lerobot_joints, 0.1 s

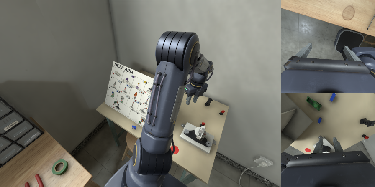R joints 54 13 -45 95 7 58 -62, 31 -610 141, -9 7 -99, -59 -80 0, 35. L joints -28 -35 -51 112 -45 85 -7, 190 470 234, 0 0 -100, 17 -99 0, 110. Torso joints 422. Base. Camera 14 -66 715, 38 -56 -74, -83 -56 0
{"right_j1.pos": 53.9, "right_j2.pos": 13.4, "right_j3.pos": -44.8, "right_j4.pos": 95.5, "right_j5.pos": 7.1, "right_j6.pos": 58.2, "right_j7.pos": -62.1, "right_grip.pos": 32, "left_j1.pos": -28.5, "left_j2.pos": -34.5, "left_j3.pos": -50.6, "left_j4.pos": 112.4, "left_j5.pos": -44.9, "left_j6.pos": 85.3, "left_j7.pos": -6.9, "left_grip.pos": 100, "t1.pos": 422.0, "forward.pos": 0.0, "left.pos": 0.0, "turn_left.pos": 0.0}

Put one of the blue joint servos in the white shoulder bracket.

{"right_j1.pos": 54.7, "right_j2.pos": 21.1, "right_j3.pos": -44.6, "right_j4.pos": 87.0, "right_j5.pos": 16.2, "right_j6.pos": 60.7, "right_j7.pos": -47.6, "right_grip.pos": 32, "left_j1.pos": -28.4, "left_j2.pos": -34.5, "left_j3.pos": -50.5, "left_j4.pos": 112.4, "left_j5.pos": -45.0, "left_j6.pos": 85.3, "left_j7.pos": -6.9, "left_grip.pos": 100, "t1.pos": 422.0, "forward.pos": 0.1, "left.pos": 0.0, "turn_left.pos": 0.0}
